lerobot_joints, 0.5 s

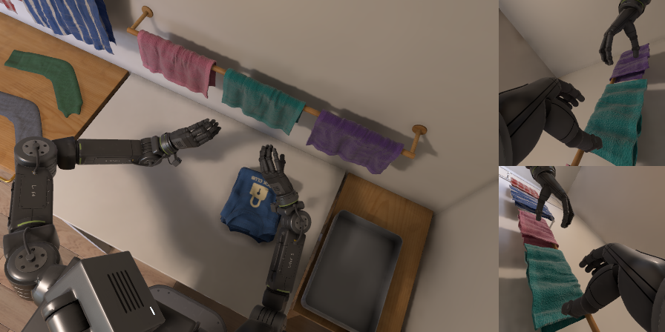R joints 21 14 -11 91 -49 39 26, 616 -95 1058, 92 37 10, -34 67 66, 61, tips 12 3 105, 18 76 106, 3 76 105, -11 77 102, -24 78 91. L joints 72 49 -100 94 -108 -51 125, 606 101 1069, 93 -36 10, 34 67 -66, 61, tips 12 -2 105, 18 -76 106, 3 -76 105, -10 -77 103, -23 -77 91. Torso joints 728. Base. Camera 118 -180 1999, 41 12 -90, 44 -90 8
{"right_j1.pos": 21.3, "right_j2.pos": 14.3, "right_j3.pos": -11.0, "right_j4.pos": 90.5, "right_j5.pos": -48.9, "right_j6.pos": 38.9, "right_j7.pos": 26.2, "right_grip.pos": 76, "right_thumb_x.pos": 12.4, "right_thumb_y.pos": 2.7, "right_thumb_z.pos": 104.8, "right_index_x.pos": 17.8, "right_index_y.pos": 76.3, "right_index_z.pos": 105.6, "right_middle_x.pos": 3.0, "right_middle_y.pos": 76.4, "right_middle_z.pos": 105.4, "right_ring_x.pos": -10.6, "right_ring_y.pos": 76.7, "right_ring_z.pos": 102.0, "right_little_x.pos": -23.7, "right_little_y.pos": 77.8, "right_little_z.pos": 90.8, "left_j1.pos": 72.1, "left_j2.pos": 48.9, "left_j3.pos": -100.1, "left_j4.pos": 94.5, "left_j5.pos": -107.7, "left_j6.pos": -51.2, "left_j7.pos": 125.4, "left_grip.pos": 76, "left_thumb_x.pos": 12.5, "left_thumb_y.pos": -2.4, "left_thumb_z.pos": 104.7, "left_index_x.pos": 17.9, "left_index_y.pos": -75.8, "left_index_z.pos": 105.6, "left_middle_x.pos": 2.9, "left_middle_y.pos": -76.1, "left_middle_z.pos": 105.2, "left_ring_x.pos": -10.1, "left_ring_y.pos": -76.8, "left_ring_z.pos": 102.6, "left_little_x.pos": -22.7, "left_little_y.pos": -76.8, "left_little_z.pos": 91.1, "t1.pos": 728.3, "forward.pos": 0.0, "left.pos": 0.0, "turn_left.pos": 0.0}

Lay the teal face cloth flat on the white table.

{"right_j1.pos": 27.5, "right_j2.pos": 12.5, "right_j3.pos": -11.8, "right_j4.pos": 78.5, "right_j5.pos": -43.2, "right_j6.pos": 50.3, "right_j7.pos": 7.5, "right_grip.pos": 76, "right_thumb_x.pos": 12.4, "right_thumb_y.pos": 2.7, "right_thumb_z.pos": 104.8, "right_index_x.pos": 17.8, "right_index_y.pos": 75.6, "right_index_z.pos": 105.6, "right_middle_x.pos": 3.0, "right_middle_y.pos": 75.7, "right_middle_z.pos": 105.4, "right_ring_x.pos": -10.5, "right_ring_y.pos": 76.8, "right_ring_z.pos": 102.0, "right_little_x.pos": -23.5, "right_little_y.pos": 77.5, "right_little_z.pos": 90.8, "left_j1.pos": 72.6, "left_j2.pos": 44.9, "left_j3.pos": -101.7, "left_j4.pos": 84.4, "left_j5.pos": -118.0, "left_j6.pos": -58.7, "left_j7.pos": 124.7, "left_grip.pos": 75, "left_thumb_x.pos": 12.5, "left_thumb_y.pos": -2.9, "left_thumb_z.pos": 104.7, "left_index_x.pos": 17.9, "left_index_y.pos": -76.0, "left_index_z.pos": 105.6, "left_middle_x.pos": 2.9, "left_middle_y.pos": -75.9, "left_middle_z.pos": 105.2, "left_ring_x.pos": -10.1, "left_ring_y.pos": -76.6, "left_ring_z.pos": 102.6, "left_little_x.pos": -22.7, "left_little_y.pos": -77.4, "left_little_z.pos": 91.2, "t1.pos": 728.0, "forward.pos": 0.2, "left.pos": 0.2, "turn_left.pos": 0.0}
